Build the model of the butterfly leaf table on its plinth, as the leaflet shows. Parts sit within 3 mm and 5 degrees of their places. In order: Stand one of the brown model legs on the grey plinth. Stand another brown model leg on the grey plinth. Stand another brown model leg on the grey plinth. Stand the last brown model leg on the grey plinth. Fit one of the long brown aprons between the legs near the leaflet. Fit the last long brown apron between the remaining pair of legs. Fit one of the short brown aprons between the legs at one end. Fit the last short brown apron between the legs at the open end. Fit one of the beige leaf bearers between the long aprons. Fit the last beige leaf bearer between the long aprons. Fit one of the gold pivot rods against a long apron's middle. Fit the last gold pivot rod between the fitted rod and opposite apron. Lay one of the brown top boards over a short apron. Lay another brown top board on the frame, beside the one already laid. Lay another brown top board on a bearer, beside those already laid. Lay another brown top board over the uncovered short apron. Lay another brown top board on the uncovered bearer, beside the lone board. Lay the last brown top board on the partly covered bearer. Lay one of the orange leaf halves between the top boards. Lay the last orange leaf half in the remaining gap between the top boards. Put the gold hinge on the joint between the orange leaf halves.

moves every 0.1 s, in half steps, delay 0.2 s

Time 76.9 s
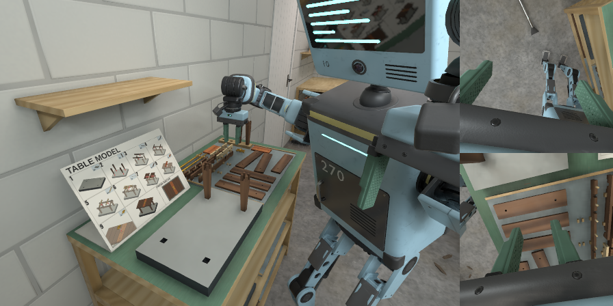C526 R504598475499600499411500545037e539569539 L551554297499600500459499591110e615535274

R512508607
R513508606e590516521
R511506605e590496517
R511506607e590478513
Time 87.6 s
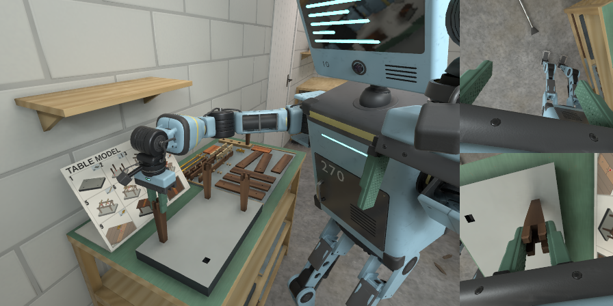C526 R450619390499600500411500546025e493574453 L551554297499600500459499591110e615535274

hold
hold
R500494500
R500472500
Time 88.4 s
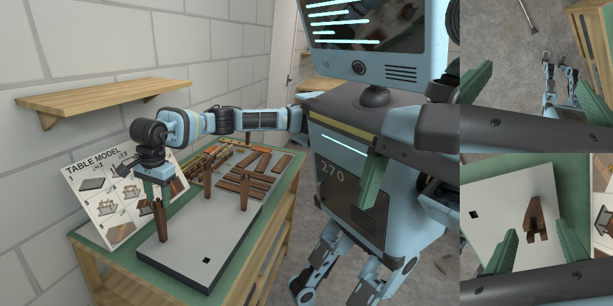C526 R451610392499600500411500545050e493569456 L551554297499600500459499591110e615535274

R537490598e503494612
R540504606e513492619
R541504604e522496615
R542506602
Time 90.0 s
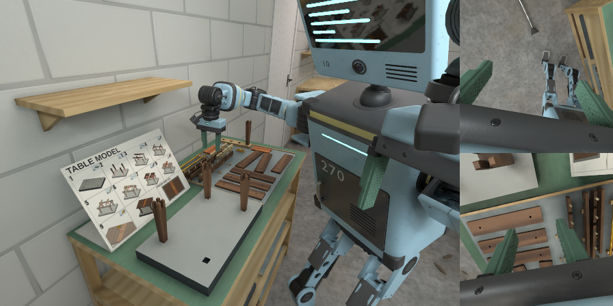C526 R484608479499600499411499545050e534569536 L551554297499600500459499591110e616535274

R541504604
R542504602e595496529
R540504601e590502521
R539504603
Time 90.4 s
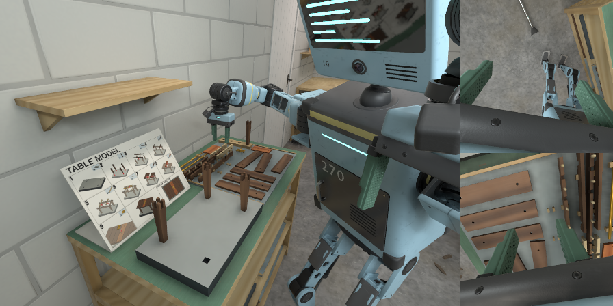C526 R493609502499600500411499545050e556567545 L551554297499600500459499591110e615535274

R539504603
R540506601
R540504601e570502500
R539504603e562504498
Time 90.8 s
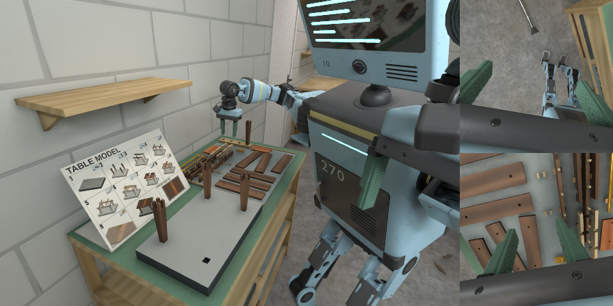C526 R501610521499600499411500545050e571567547 L551554297499600500459499591110e616535274

R539504603e554502496
R539502603e547500495
R540504601e539500495
R540504601e531500496
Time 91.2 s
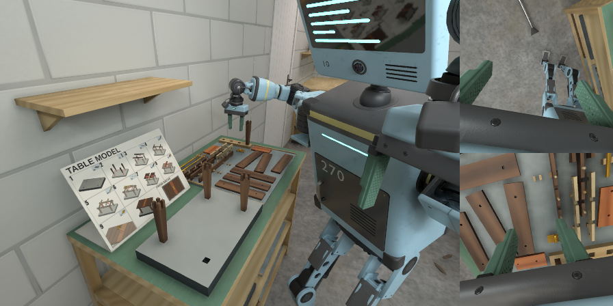C526 R511611547499600499411500545050e587567547 L551554297499600500459499591110e615535274

R539504603e522500496
R539504603e515500497
R540504601e508498497
R540504601503502499500e500498500
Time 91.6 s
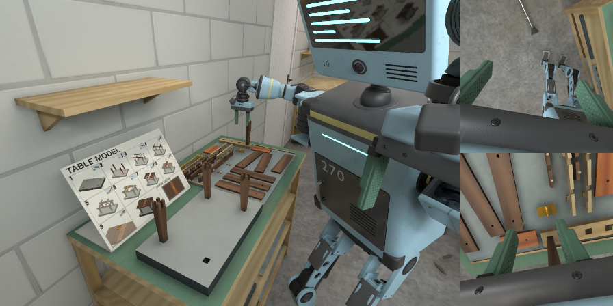C526 R520611569499600499411500545050e592567546 L551554297500600500459499591110e615535274

R537504598
R529502580
R521504556
R510502528
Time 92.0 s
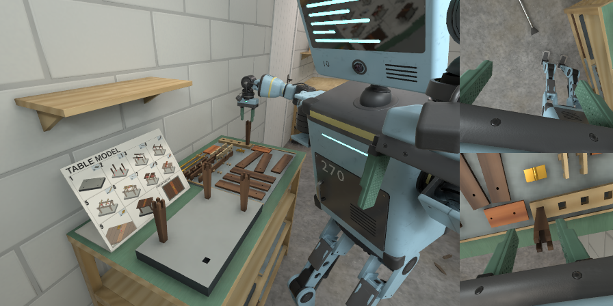C526 R528612589500600500411500546050e591567546 L551554297499600500459499591110e615535274

hold
R499498502
hold
hold
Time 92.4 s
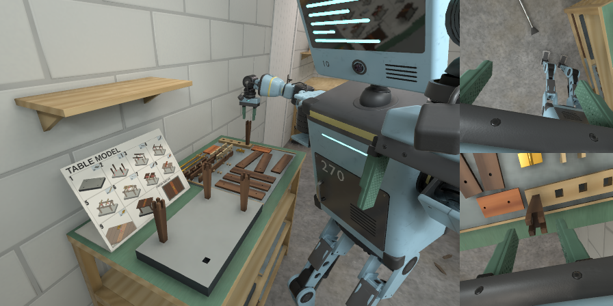C526 R529613593500600500411500546050e590566546 L551554297499600500459499591110e615535274

R498514499
R498528499
R500536500
R502536501e505520498
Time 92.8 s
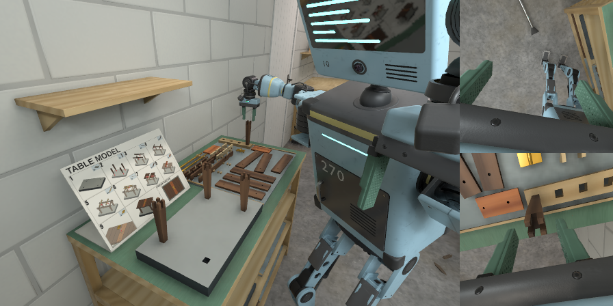C526 R529614593500600500411500546050e590566546 L551554297499600500459499591110e615535274

R500532500499500502500
R500526500
R500516500
hold
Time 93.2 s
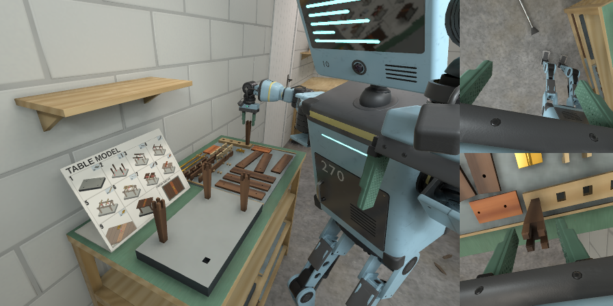C526 R529622593499600500411499546050e590570546 L551554297499600500459499591110e615535274

hold
R500500500500498500465
hold
R500500500500500500500
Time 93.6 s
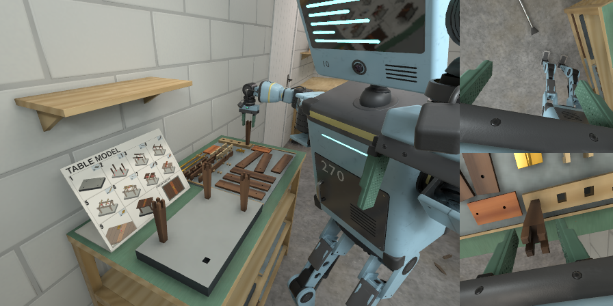C526 R529623593499600500411499546050e590570546 L551554297499600500459499591110e615535274

hold
hold
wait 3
R500486500
R500468500
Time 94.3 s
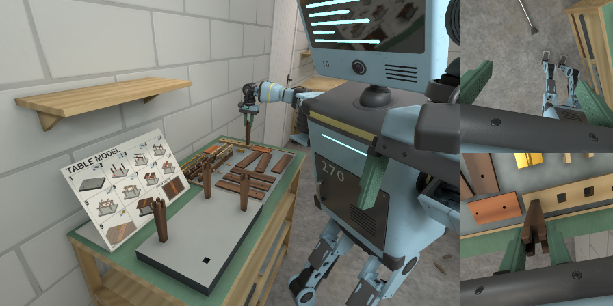C526 R529623593499600500411499546025e590570546 L551554297499600500459499591110e615535274

R501450498
R498440490
R491446460e513488497
R485460425e522498496
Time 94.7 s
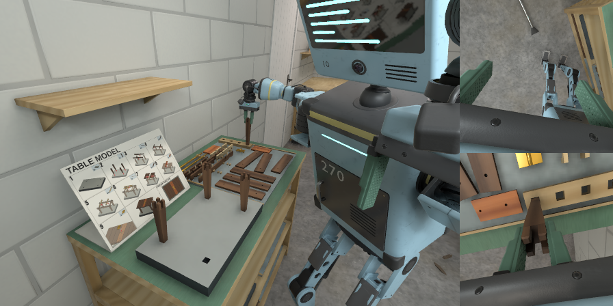C526 R529617593499600500411499546025e590568546 L551554297499600500459499591110e615535274

R481480405e528500494
R480494398e523502494
R478500394e515504497
R479502392e510506498
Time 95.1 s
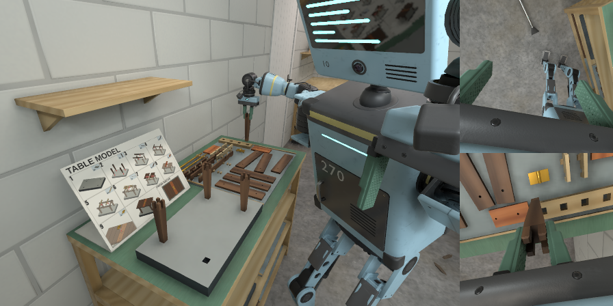C526 R526608579499600501411499546025e595566545 L551554297500600500459500591110e615535274

R479502392e502504501
R479502392e492502503
R477502392e485502503
R479502392e475500505
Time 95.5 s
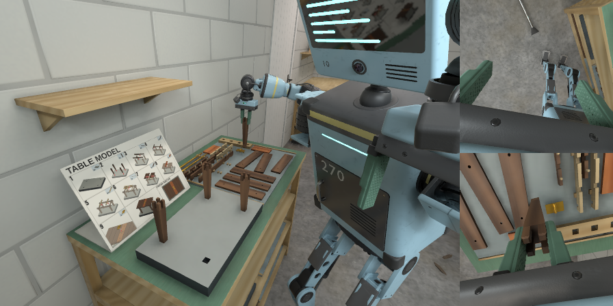C526 R522608557499600501411499546025e597567545 L551554297499600500459500591110e615535274

R479500392e468500506
R478500394e458498508
R478502394e451498508
R478500394e438498507
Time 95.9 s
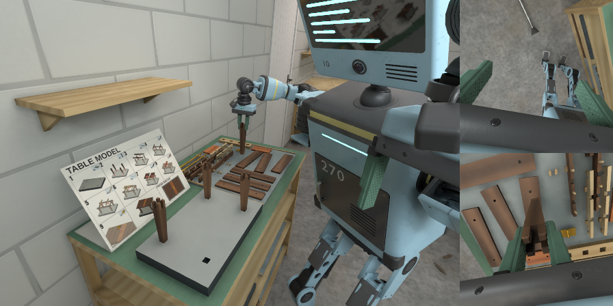C526 R517608531499600501411499546025e590567546 L551554297499600500459499591110e615535274

R480500395e426502505
R481500393
R480500395
R480502395
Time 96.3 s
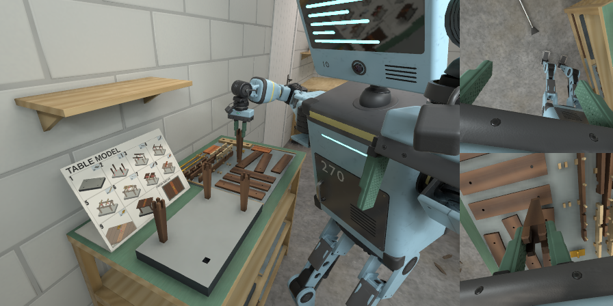C526 R513608511499600501411499546025e579566547 L551554297500600500459500591110e615535274

R478500394
R478500394
R480500395
R480500395
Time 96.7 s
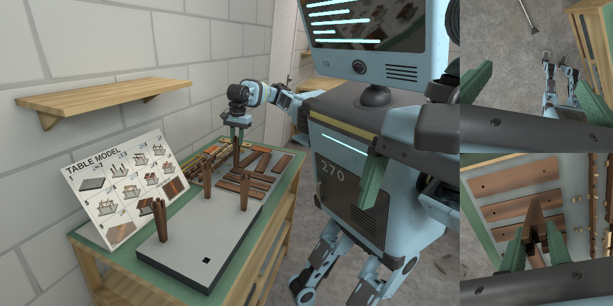C526 R507608485499600500411499546025e551567544 L551554297499600500459500591110e615535274

R480502395
R480500395
R480500395e397510420
R480500395e407504414
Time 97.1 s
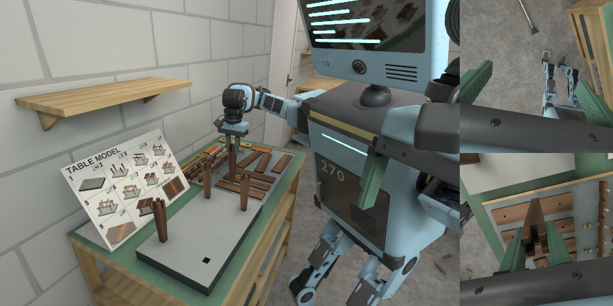C526 R504608465499600500411499546025e532569535 L551554297499600500459500591110e615535274

R480500395
R480500395
R479500397
R480500395
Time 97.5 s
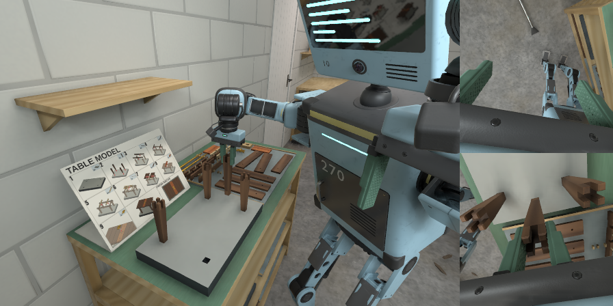C526 R499608439499600500411499546025e507571510 L551554297499600500459500591110e616535274

R480500395
R480500395e462492399
R480500395e471472404
R480500395e480472404
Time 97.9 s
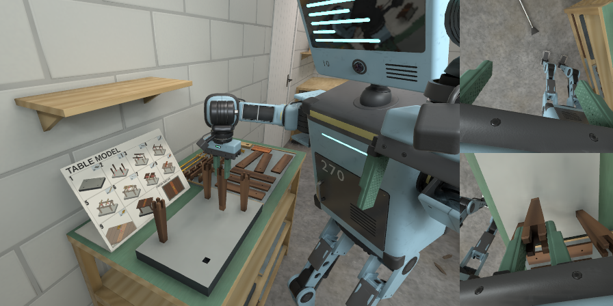C526 R495608419500600500411500546025e498572493 L551554297499600500459500591110e616535274

R479498397e486484401
R479500397e491494399
R479502397e498496398
R478500399e505494402
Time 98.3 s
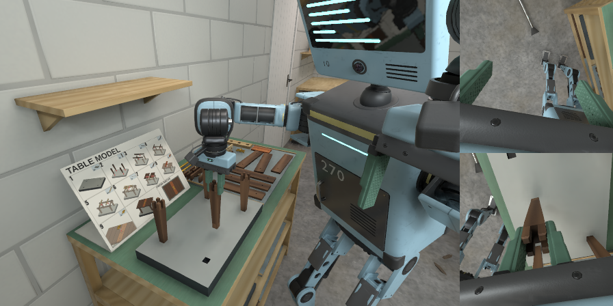C526 R490609393500600500411500546025e493568466 L551554297499600500459500591110e615535274

R483508419e508498423
R487518446
R491516473
R496512494
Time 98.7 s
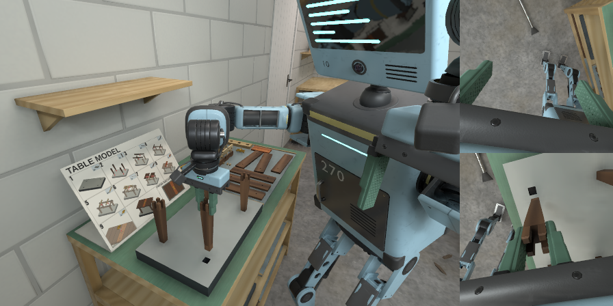C526 R486609375500600500411500546025e494567450 L551554297499600500459499591110e615535274

R500510500
R500508500
R500506500
hold
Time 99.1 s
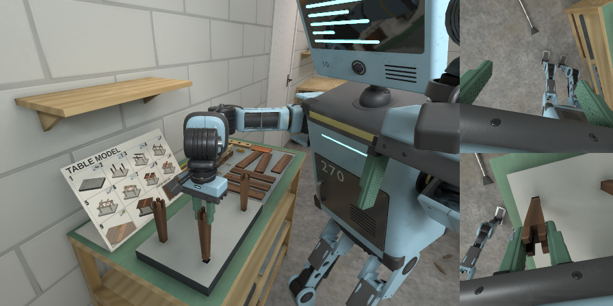C526 R485612372499600500411499546025e494568447 L551554297499600500459499591110e615535274

hold
hold
hold
R501504503
R501508503
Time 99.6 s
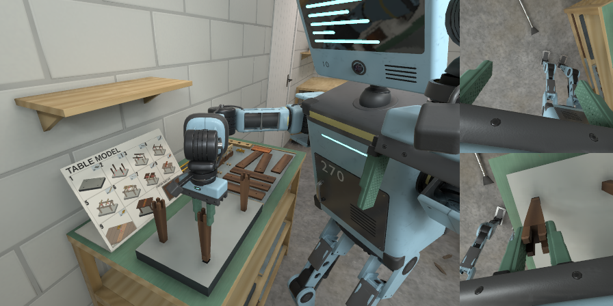C526 R485613372499600500411499546025e494569447 L551554297499600500459499591110e615535274

R500510500
R500510500
R500512500
R500512500
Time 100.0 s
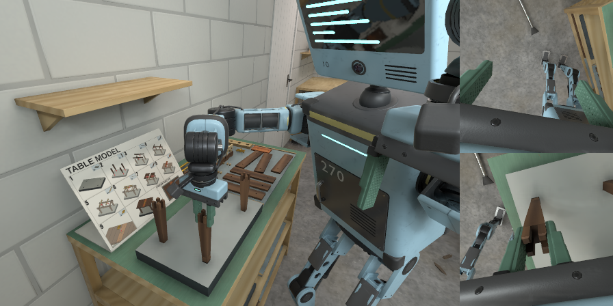C526 R485615372499600500411499546025e494570448 L551554297499600500459499591110e615535274

R500510500
R500510500
R500512500
R500510500
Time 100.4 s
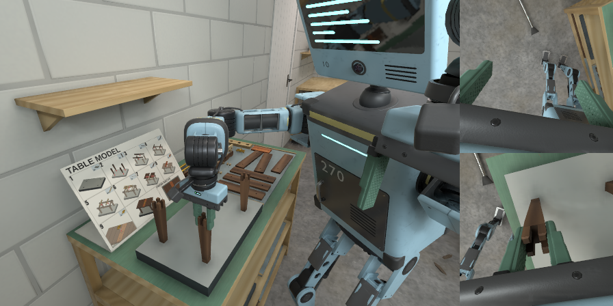C526 R485618372499600500411499546025e494571448 L551554297499600500459499591110e615535274

R500506500
hold
hold
R500500500500500500524
hold
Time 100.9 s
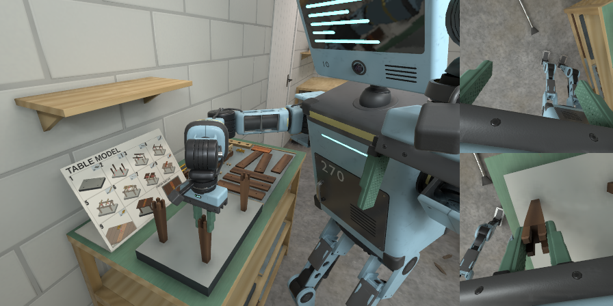C526 R485619372499600500411499546025e494572448 L551554297499600500459499591110e615535274

hold
hold
R500494500
R500470500
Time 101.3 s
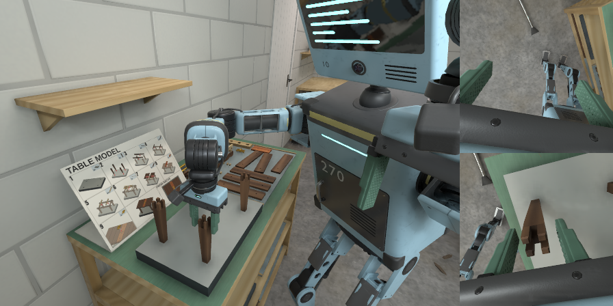C526 R485619372499600500411499546049e494572448 L551554297499600500459499591110e615535274

R500444504
R500424522
R499422546
R496448579e494462573
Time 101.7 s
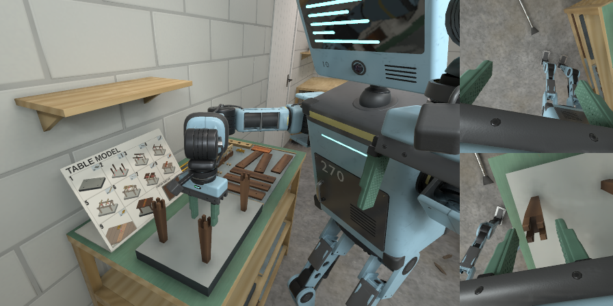C526 R485611373499600500411499546049e494569448 L551554297499600500459499591110e615535274

R495480601501500498476e496472599
R494496612e502488606
R494498612
R495500610
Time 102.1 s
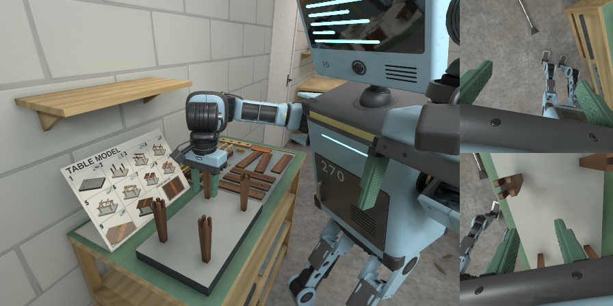C526 R484601391499600500411500546040e493561463 L551554297499600500459499591110e615535274

R497502611
R496502613500502500500
R494506612
R495510610
